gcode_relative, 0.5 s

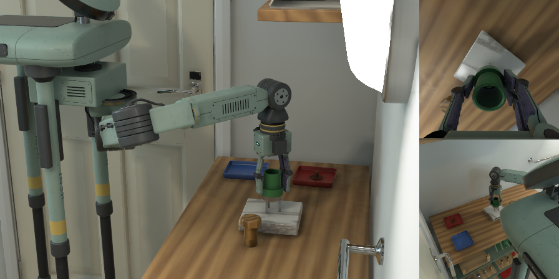R 684 -39 105, 0 0 -100, 75 66 0, 58. Base. Camera 1029 -1641 776, -29 90 -32, 95 30 -1

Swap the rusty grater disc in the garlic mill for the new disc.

G91 G1 X0.6 Y-0.4 Z-0.3 A0.3 B0.0 C-59.3 S53.0
